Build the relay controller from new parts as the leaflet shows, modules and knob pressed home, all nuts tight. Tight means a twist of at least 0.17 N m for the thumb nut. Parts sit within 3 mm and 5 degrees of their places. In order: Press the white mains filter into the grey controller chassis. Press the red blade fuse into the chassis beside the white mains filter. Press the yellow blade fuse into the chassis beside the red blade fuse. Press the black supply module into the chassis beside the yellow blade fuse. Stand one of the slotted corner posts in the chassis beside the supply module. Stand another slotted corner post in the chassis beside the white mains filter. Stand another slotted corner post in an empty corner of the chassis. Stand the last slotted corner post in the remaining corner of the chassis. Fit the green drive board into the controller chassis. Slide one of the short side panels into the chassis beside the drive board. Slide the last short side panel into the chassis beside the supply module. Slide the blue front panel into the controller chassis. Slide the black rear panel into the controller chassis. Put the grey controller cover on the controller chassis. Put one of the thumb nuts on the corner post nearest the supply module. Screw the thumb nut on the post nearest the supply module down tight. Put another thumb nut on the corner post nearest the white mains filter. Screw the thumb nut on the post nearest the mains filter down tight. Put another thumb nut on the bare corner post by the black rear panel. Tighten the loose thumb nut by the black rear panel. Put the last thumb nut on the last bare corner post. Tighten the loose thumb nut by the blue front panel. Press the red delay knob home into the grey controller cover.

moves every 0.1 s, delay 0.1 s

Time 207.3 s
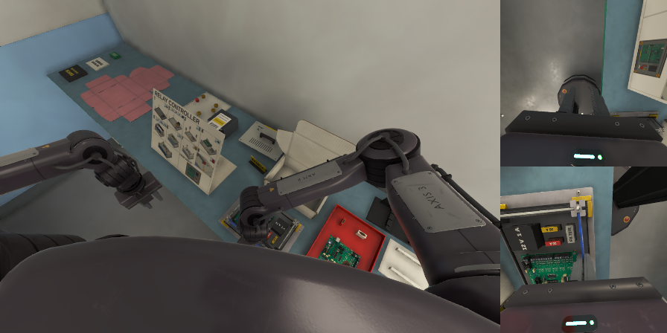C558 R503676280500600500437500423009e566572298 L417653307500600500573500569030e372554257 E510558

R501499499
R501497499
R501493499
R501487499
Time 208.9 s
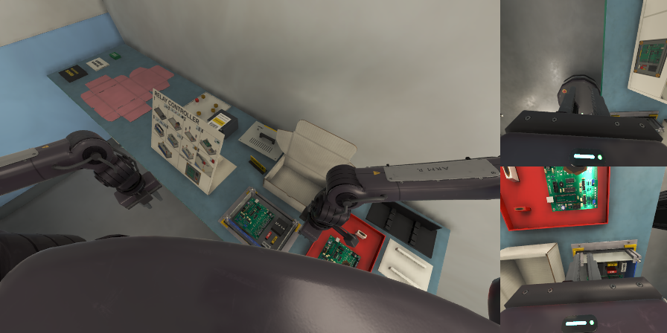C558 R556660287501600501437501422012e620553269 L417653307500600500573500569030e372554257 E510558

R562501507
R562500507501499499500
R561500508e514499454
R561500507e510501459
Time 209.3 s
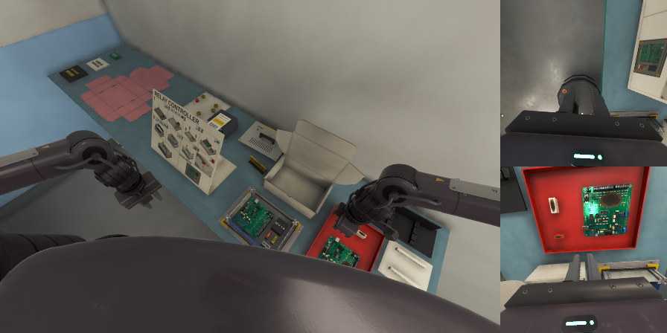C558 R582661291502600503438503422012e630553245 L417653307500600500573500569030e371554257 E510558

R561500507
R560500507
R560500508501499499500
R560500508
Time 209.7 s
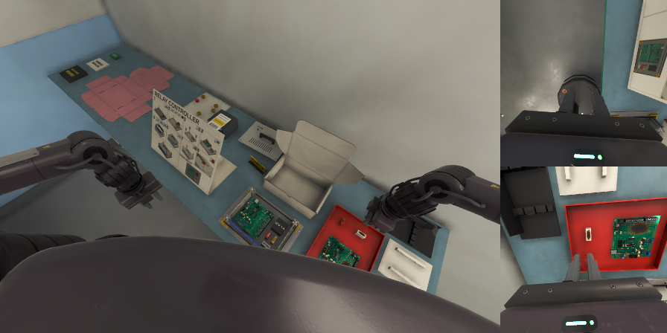C558 R610661295502600503438503422012e632553233 L417653307500600500573500569030e371554257 E510558

R560500508
R560500508501500499500
R559500508
R555500506501500499500e500498513
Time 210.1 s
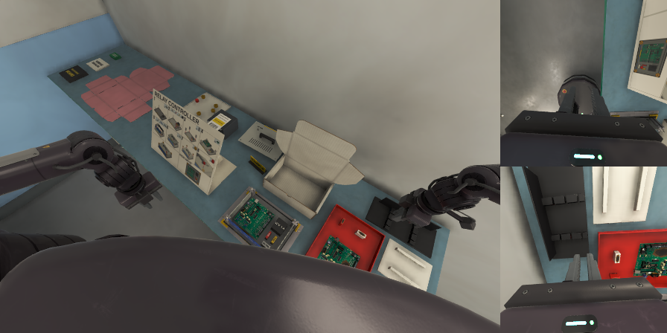C558 R637661298502600504439504421012e631553233 L417653307500600500573500569030e371554257 E510558

R548500504501499498500
R538501504
R528505502
R519509502
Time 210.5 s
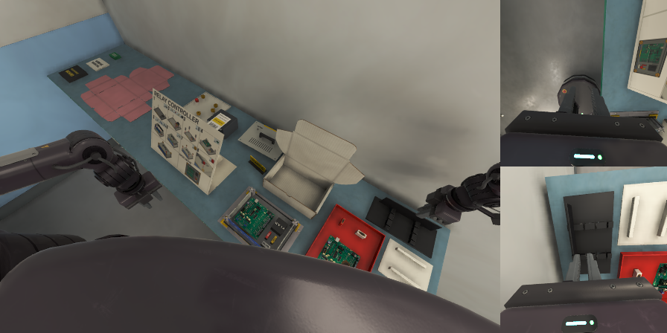C558 R656662300503600505439506421012e631553239 L417653307500600500573500569030e371554257 E510558

R513511502
R508510501
R504508500
R501505499
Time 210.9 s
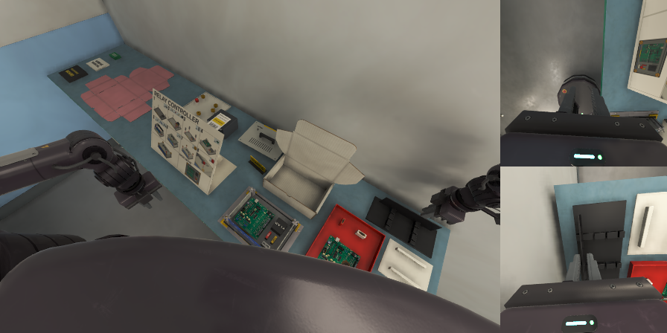C558 R662667301504600505439506421012e630555243 L417653307500600500573500569030e371554257 E510558

hold
hold
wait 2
R499499500
hold
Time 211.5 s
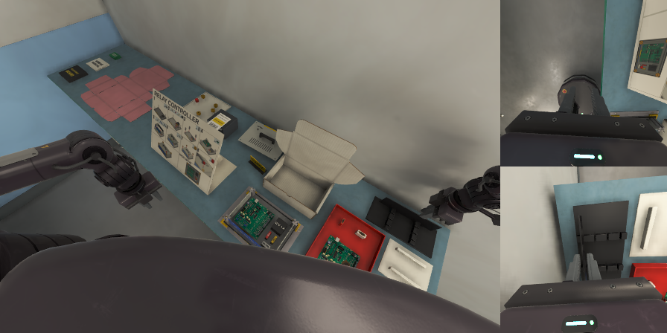C558 R662668301504600505439506421012e630555244 L417653307500600500573500569030e371554257 E510558

R498499500
hold
hold
hold
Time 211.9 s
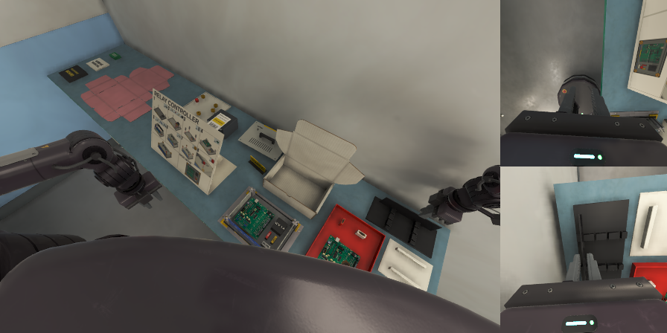C558 R662668302504600505439506421012e629555244 L417653307500600500573500569030e371554257 E510558

R500503499
R500508499
R499514500500501500500
R500518500
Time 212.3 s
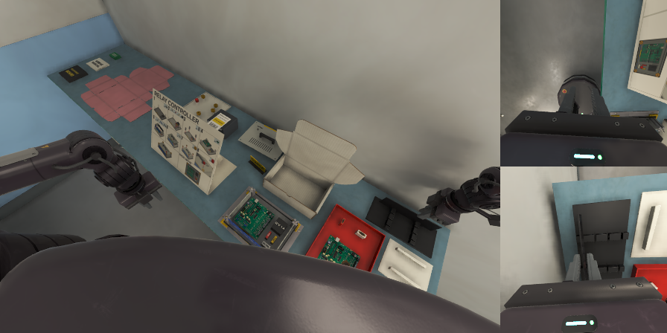C558 R662672302504600505439506421012e629557246 L417653307500600500573500569030e371554257 E510558

R500516500
R500511499
hold
hold
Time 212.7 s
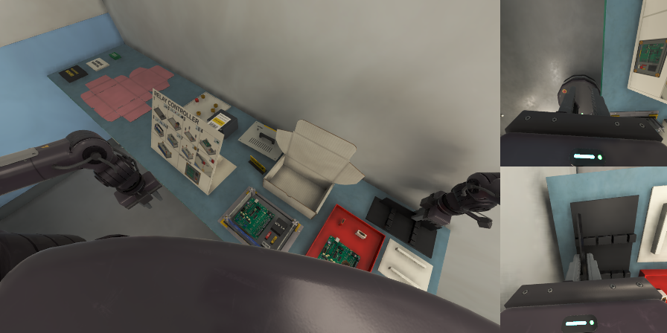C558 R662677302504600505439506421012e628560249 L417653307500600500573500569030e371554257 E510558

R499499499501500500488
hold
hold
hold
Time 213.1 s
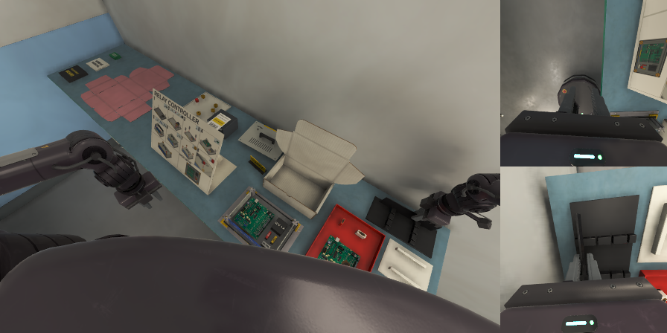C558 R662677302504600505439506421012e628560248 L417653307500600500573500569030e371554257 E510558

hold
hold
hold
hold
R500495499
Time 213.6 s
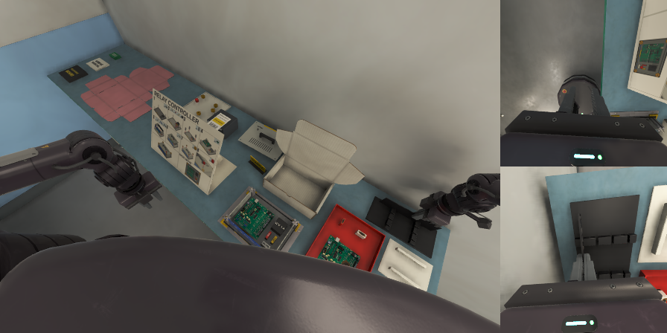C558 R662677302504600505439506421001e628560248 L417653307500600500573500569030e371554257 E510558

R500491499
R499484499
R498476499
R495465498
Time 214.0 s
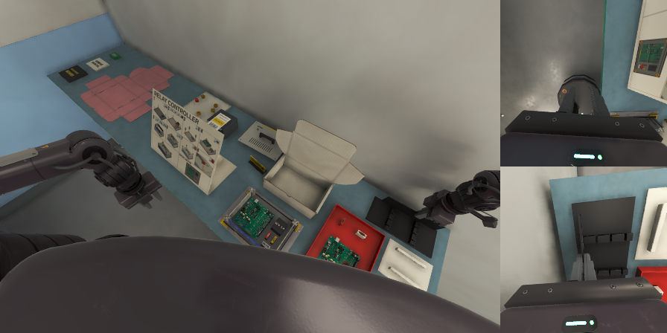C558 R662671302504600505439506421001e629557245 L417653307500600500573500569030e371554257 E510558

R488457496
R473461490499500501500
R458471484
R448484482
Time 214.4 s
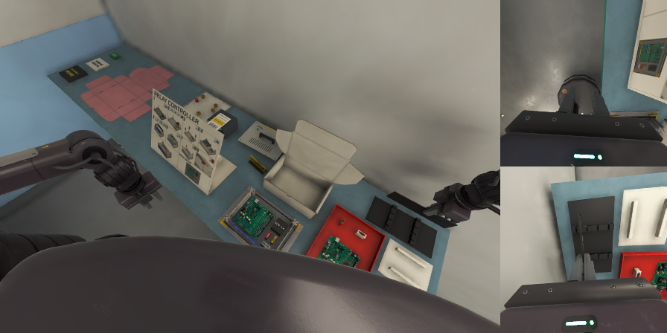C558 R650655298503600505439506421001e631552231 L417653307500600500573500569030e371554257 E510558

R443494482
R440498484499501501500
R440499487
R439499491500500502500
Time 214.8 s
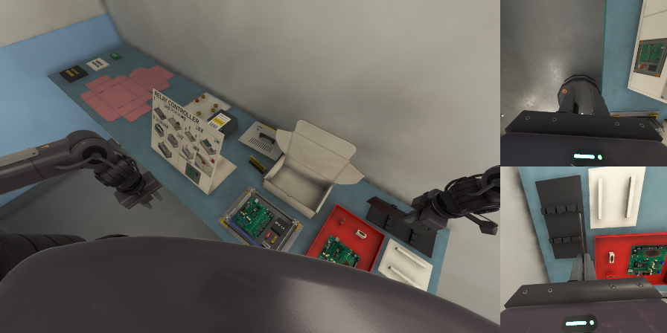C558 R625653292503600504438505422001e631552223 L417653307500600500573500569030e371554257 E510558

R439499494500500502500
R439499498
R439499500499500501500e500499534
R439499503e498498542
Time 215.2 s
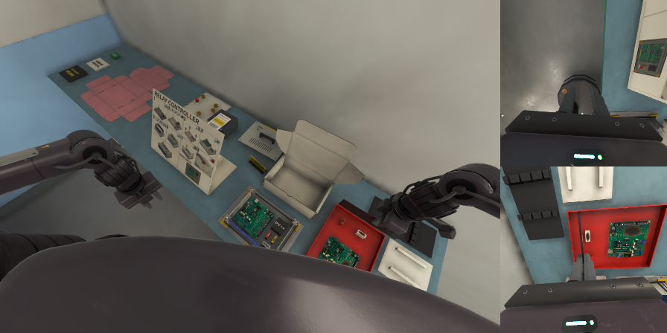C558 R598653291501600504438504422001e632552231 L417653307500600500573500569030e371554257 E510558

R440499504500501501500e494500547
R439499503500501502500e489502550
R440498505e483504555
R440499509e477503561
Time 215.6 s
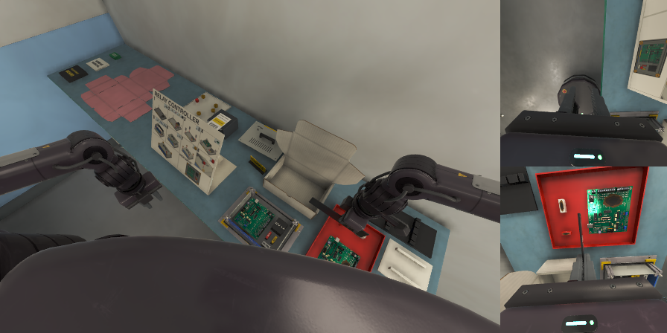C558 R571653293500600504437503422001e627553254 L417653307500600500573500569030e372554257 E510558

R441499513499500501500e468502563
R443498517e463503558
R444499520500501501500e460505551
R445499522500501502500e456506544
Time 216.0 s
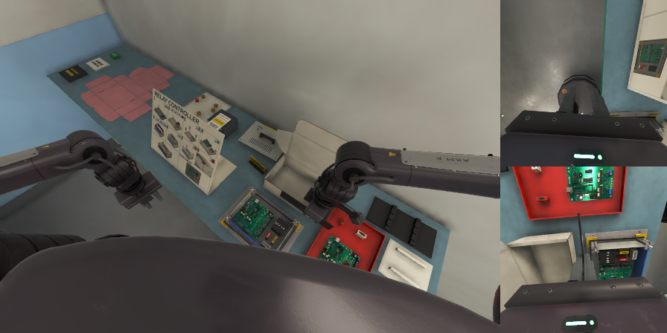C558 R546652301500600503437502423001e611555279 L417653307500600500573500569030e372554257 E510558

R449500523e456505537
R460506518
R472514512500500501500
R486515506
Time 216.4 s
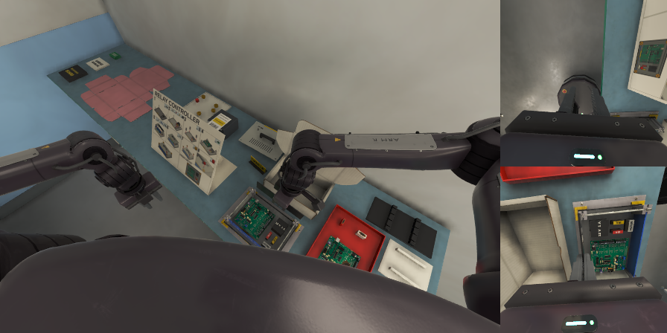C558 R527656309498600502436501423001e595559291 L417653307500600500573500569030e372554257 E510558

R496512501
R501506499
hold
R501500499
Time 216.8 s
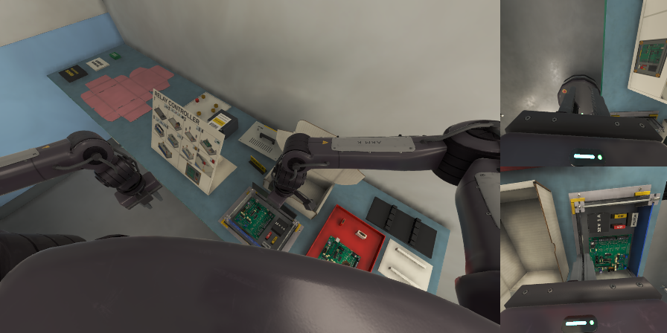C558 R526659310498600502436500423001e593561292 L417653307500600500573500569030e372554257 E510558

hold
hold
R501499499500500501500
R502501498
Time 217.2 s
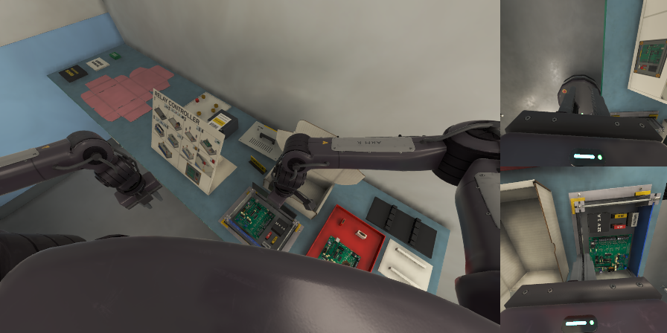C558 R526659310497600502436500423001e594561292 L417653307500600500573500569030e372554257 E510558

R504504496
R504506496
R502507497
R501508498
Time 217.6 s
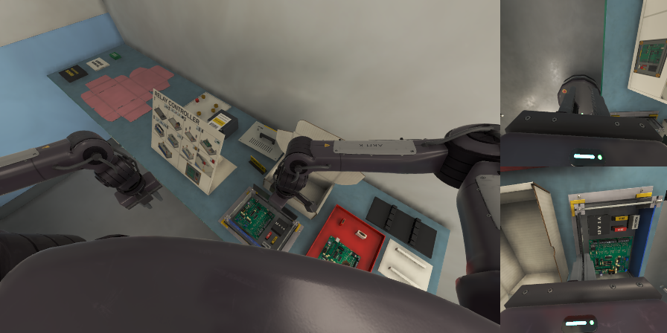C558 R527662309497600502436500423001e594562291 L417653307500600500573500569030e372554257 E510558

R501507498
R502505498
R502505498
R501506499500500499500
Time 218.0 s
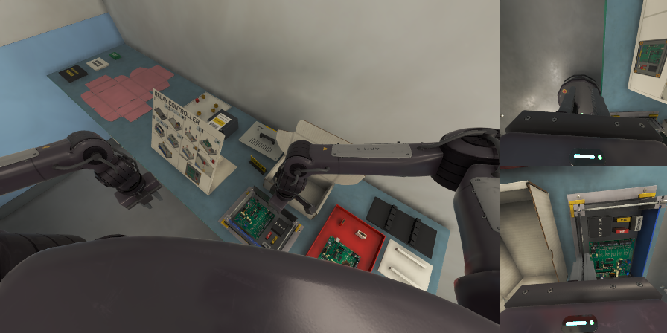C558 R527665308497600502436500423001e594564291 L417653307500600500573500569030e372554257 E510558

R500507500499500498500
R499506500498500498500
hold
hold
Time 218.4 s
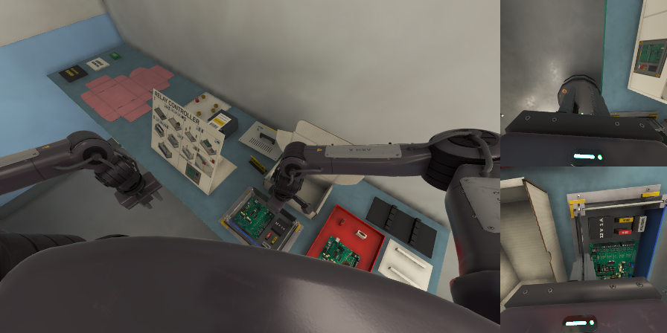C558 R527668309500600500437500423001e591566292 L417653307500600500573500569030e372554257 E510558

hold
hold
hold
R502500499
hold
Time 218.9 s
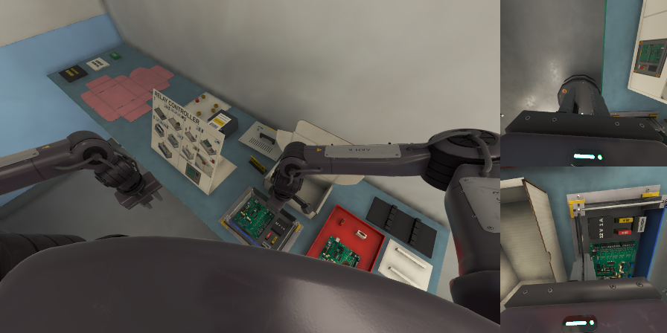C558 R527668309500600500437500423001e591566292 L417653307500600500573500569030e372554257 E510558

R502500498
hold
hold
hold
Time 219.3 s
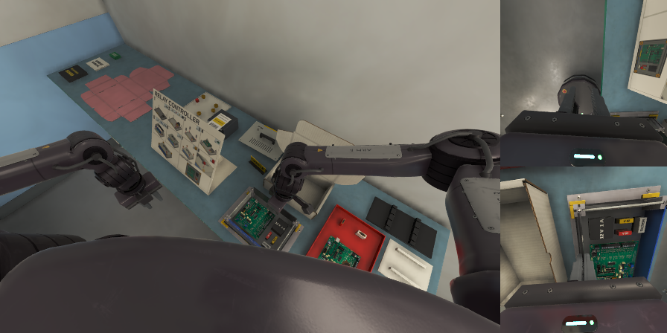C558 R527668309500600500437500423001e592566292 L417653307500600500573500569030e372554257 E510558

R501504499
R501510499
R501516499e494506502
R501518499
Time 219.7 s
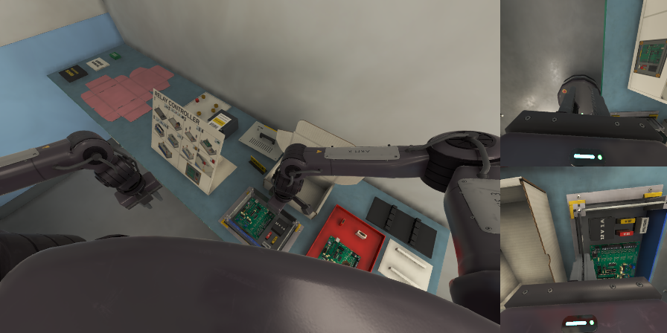C558 R527671309499600500437500423001e591567292 L417653307500600500573500569030e372554257 E510558

R501514499
R501509499
R501504499
hold
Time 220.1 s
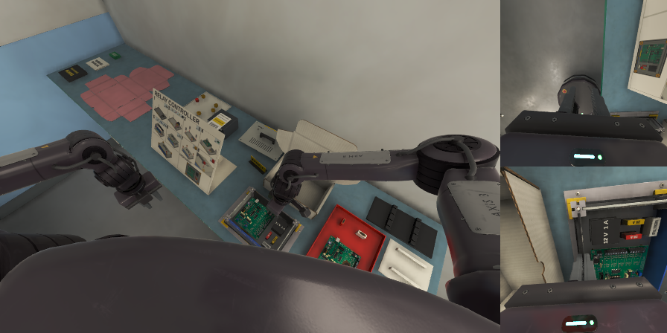C558 R528676309499600500436500423001e590569292 L417653307500600500573500569030e372554256 E510558

hold
L502494501500498500500
L502490502500496500500
L502492502500497500500e500497505
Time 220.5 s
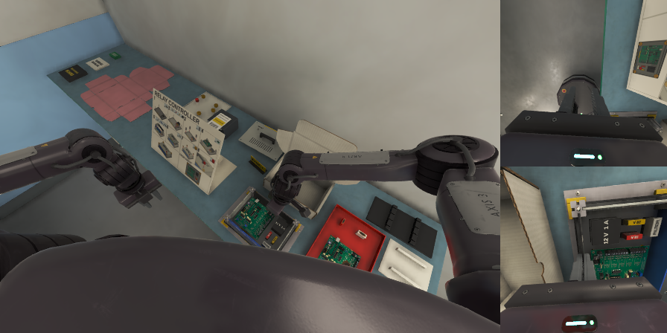C558 R528676309500600500436500423001e590569292 L418651308501600500571500571030e372554257 E510558

Le500495506
hold
hold
Le500498504
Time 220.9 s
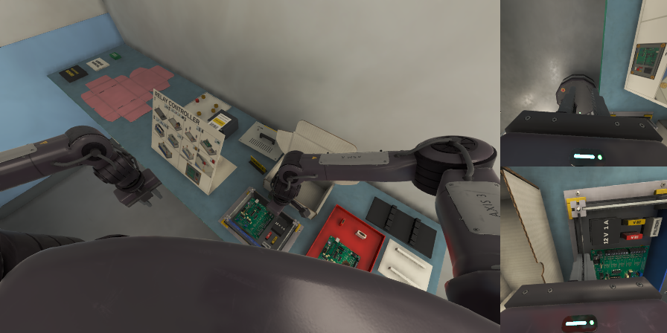C558 R528677309500600500436500423001e590570292 L418651308500600500570500572030e372553258 E510558

Re498500501 Le501494504
hold
hold
Re499501501 Le501496504
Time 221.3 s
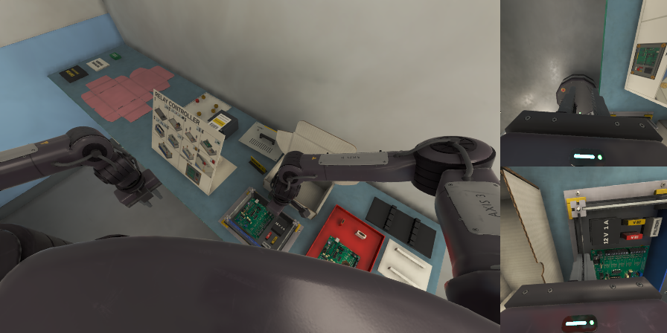C558 R527677309500600500436500423001e589570292 L418651308501600500570500572030e372552258 E510558

hold
hold
hold
hold
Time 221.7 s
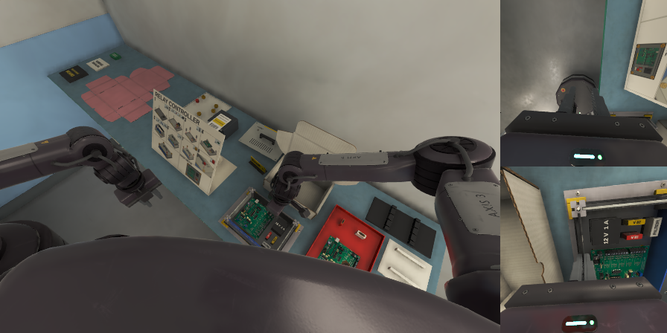C558 R528678309500600500436500423001e589570292 L418651308501600500570500572030e372551259 E510558

hold
Re499501502 Le501493505
hold
hold
Re500500501 Le501493506
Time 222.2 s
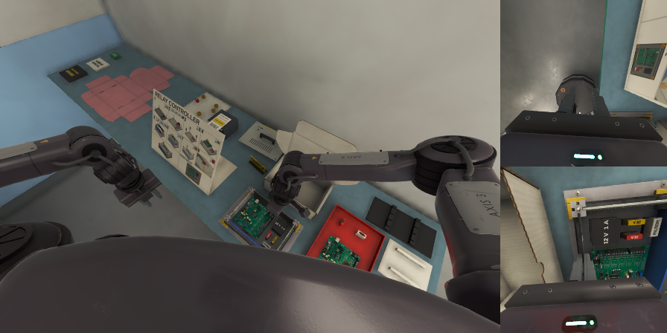C558 R528677309500600500436500423001e589570292 L418651308501600500570500572030e372549260 E510558

hold
hold
Re500500500 Le501495504
hold
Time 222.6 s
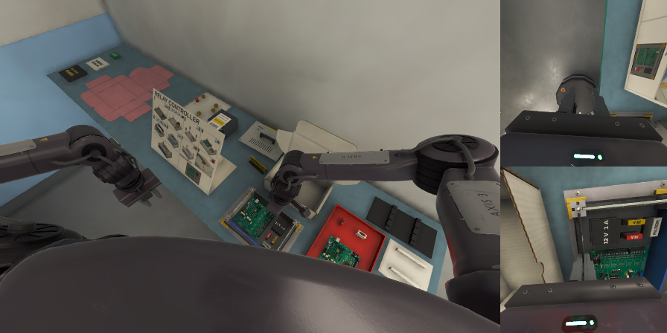C558 R528677309499600500436500423001e590569292 L418650308500600500570500572030e373545261 E510558

Le502495506
hold
Le502494505
Le503490507
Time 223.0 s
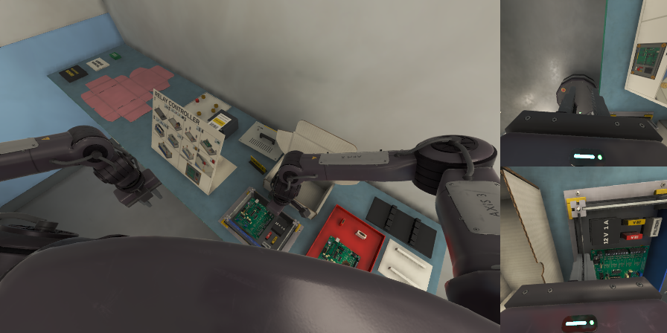C558 R528677309500600500436500423001e590569292 L418650308500600500570500572030e373542263 E510558

R501500499500500500511 L501498498500499501500e503489508
L503485504501493500500
L506471509501487500500
R501497499 L508460516500481500500e501496501
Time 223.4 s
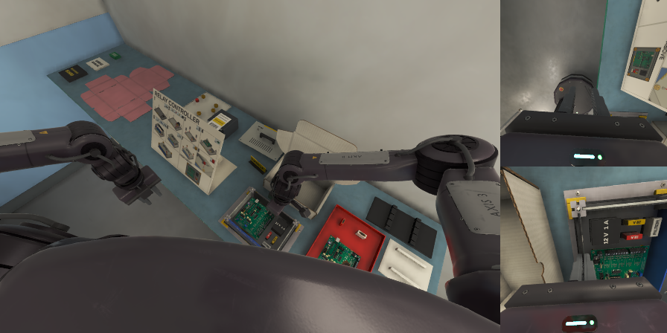C558 R528677309500600500436500423007e590569292 L419644310500600501562500578030e375536264 E510558

R500493499 L510456521500477500500e505489509
R500487499 L511457525500476500500e513473518
R502481499 L513460528499476500500e518466523
R507471497 L516464532500476500500e522469527
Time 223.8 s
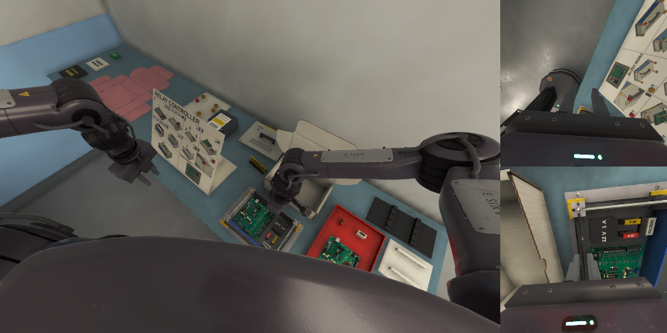C558 R528671309500600500437500423012e591566292 L423626322500600500530500595030e380526270 E510558

R515464494 L518469534500477500500
R530472488 L519473536500478500500
R545485482 L519476537501479500500
R553493479 L518479535501481500500
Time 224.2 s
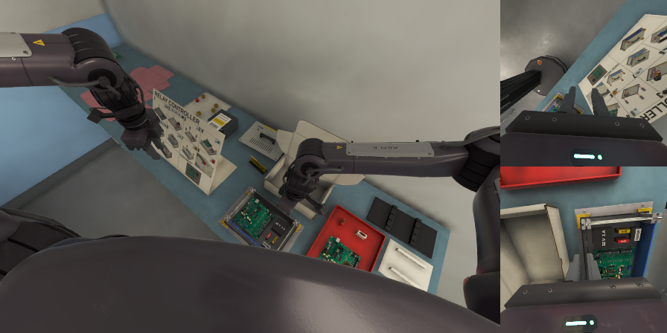C558 R540660304500600500436500423012e605559284 L431614338499600500496500600030e391515282 E510558

R554496479 L516482530501483499500e522493523
R554498479 L511487522501488499500e515499517
R553498479 L505493513500493500500
R552497479e530489449 L501496505500496500500
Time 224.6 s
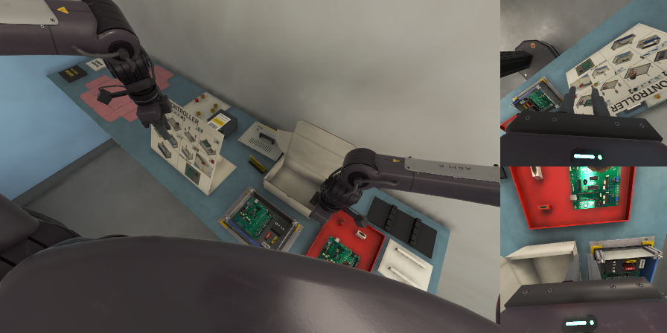C558 R563658295499600500437500423012e622555263 L436608349500600500477500597030e397513289 E510558

R553497479
R553498480
R554498480
R553498480
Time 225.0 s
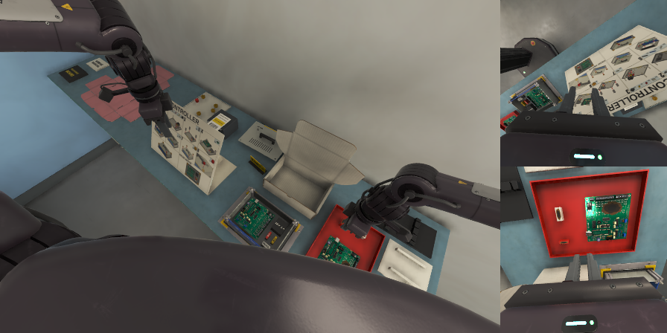C558 R587658287499600500437500423012e631553238 L436608349500600500476500597030e397513290 E510558

R551498481
R544498484
R535498486
R523498490
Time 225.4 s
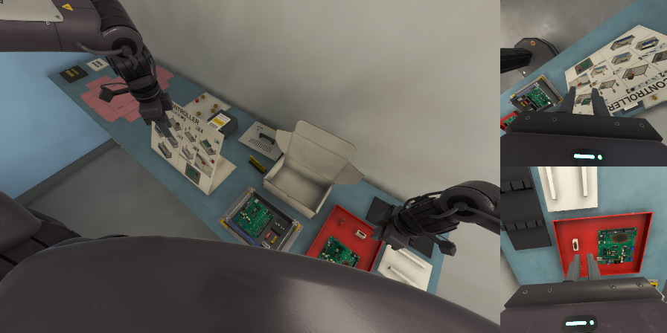C558 R607657280499600500436499423012e631553219 L436608350500600500476500597030e397513290 E510558

R513498494
R506499497
hold
hold
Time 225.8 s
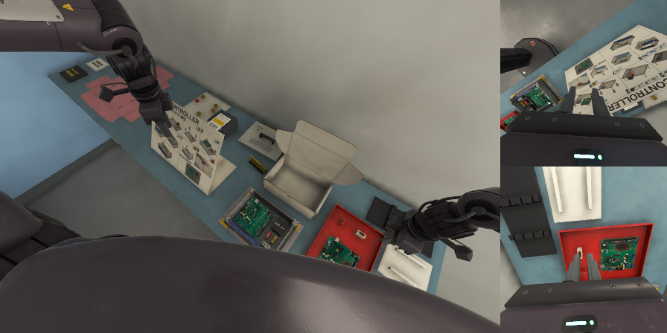C558 R611657278499600500436500423012e631553216 L436608350500600500476500597030e397513290 E510558

hold
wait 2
R498499500
L499499499
hold
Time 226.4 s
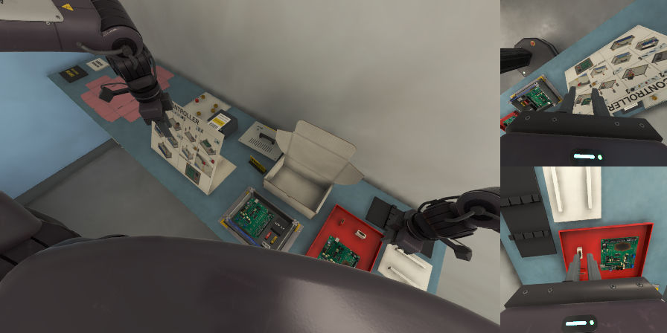C558 R610657278499600500436500423012e631553216 L436608349500600500476500597030e397513290 E510558

hold
hold
B500503496
B501508486
B503515475
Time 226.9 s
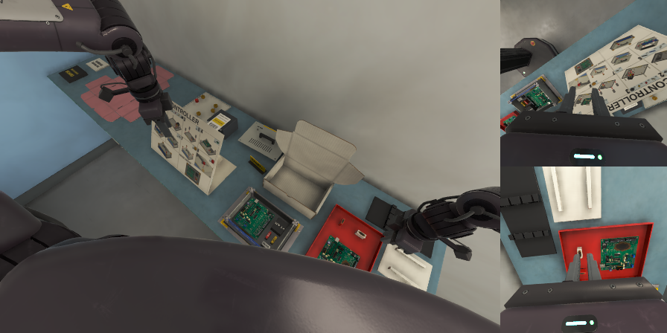C558 R610657278499600500436499423012e629553215 L435608350500600500476500597030e396513291 E510558

B504522464
B504529455
B505534447
B507538439
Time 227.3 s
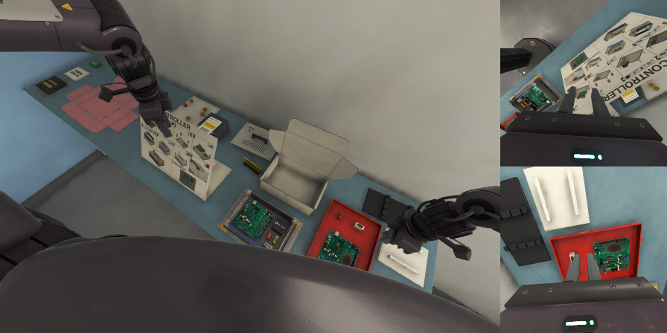C558 R610657278499600500437499423012e628553214 L435608350500600500476500597030e396513293 E510558

B508541433
B508544428
B508546425
B509546423
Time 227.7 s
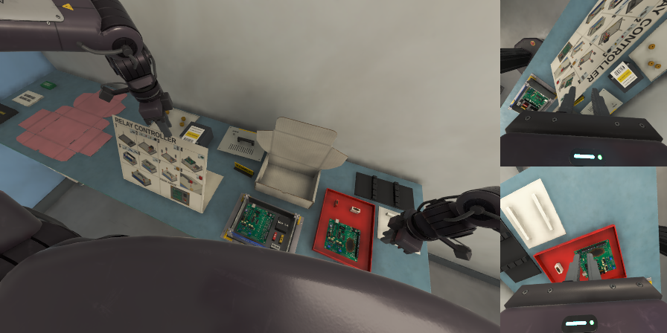C558 R610657279499600500436499423012e628553213 L436608350500600500476500597030e397513294 E510558

B509547423
B509546425
B508544428
B508542432
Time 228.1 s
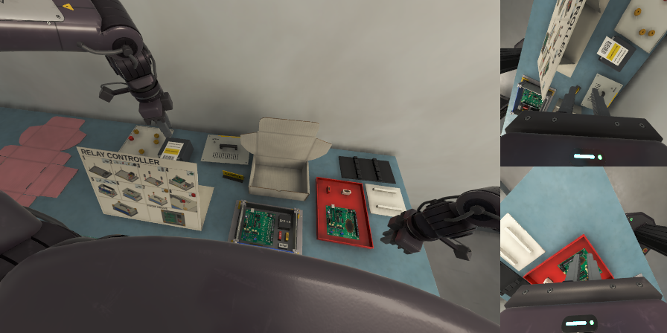C558 R610657278499600500436500423012e629553213 L436608350500600500476500597030e397513294 E510558

B507538438
B506534445
B505529453
B504523462
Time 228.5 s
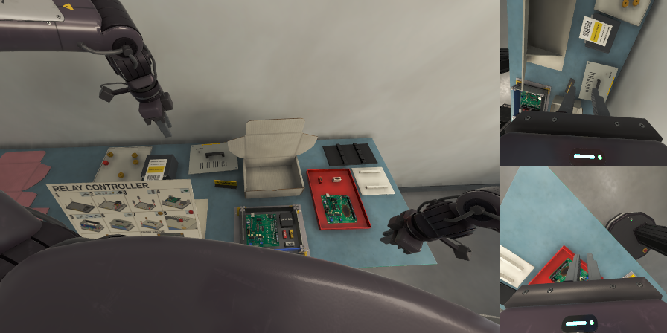C558 R610657278499600500436500423012e630553214 L436608350500600500476500597030e397513292 E510558

B502516472
B501510483
B500504493
hold
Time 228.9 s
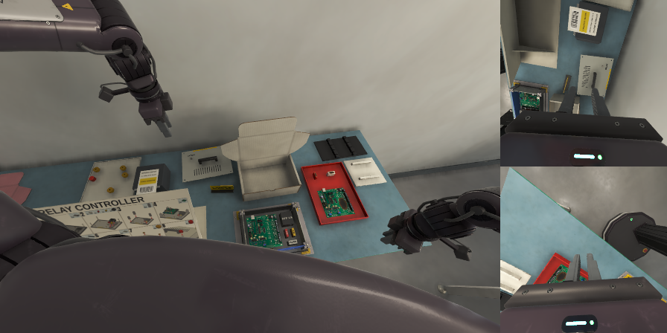C558 R610657278500600500436500423012e631553216 L436608349500600500476500597030e398513290 E510558

hold
hold
hold
hold
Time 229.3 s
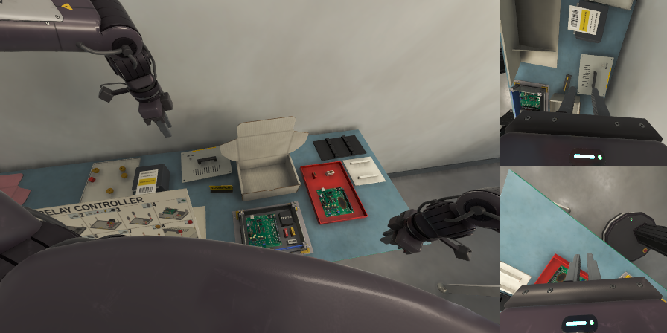C558 R610657278499600500436500423012e630553216 L435608350500600500476500597030e397513290 E510558

hold
hold
hold
hold
L499499499
